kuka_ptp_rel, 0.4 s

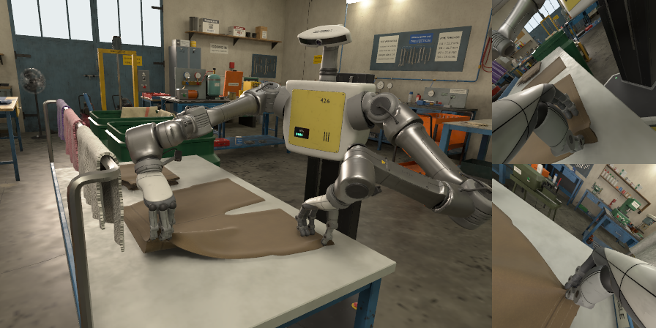R joints 74 23 -55 58 87 -62 -29, 793 -7 865, 0 0 -100, 35 94 -1, 0, tips 17 41 134, 25 55 136, 8 54 135, -11 51 132. L joints 24 54 -22 126 97 -86 -50, 450 221 817, -1 -3 -100, 30 95 -3, 40, tips 14 -24 133, 24 -79 135, 7 -82 135, -11 -81 131. Torso joints 650. Base. Camera 1208 584 1236, -74 -62 -26, -65 76 4

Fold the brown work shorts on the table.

R: PTP_REL {A1 -0.05, A2 0.12, A3 -0.02, A4 0.28, A5 -0.06, A6 0.02, A7 0.17}
L: PTP_REL {A1 -0.01, A2 0.04, A3 0.04, A4 0.16, A5 0.01, A6 0.01, A7 0.11}
L: GRIP(8.3)
L: SET_thumb({thumb_x 0.9, thumb_y -1.9, thumb_z 0.7})
L: SET_index({index_x 0.1, index_y 6.1, index_z 0.6})
L: SET_middle({middle_x 0.2, middle_y 7.6, middle_z 0.4})
L: SET_ring({ring_x 0.0, ring_y 8.6, ring_z 0.0})
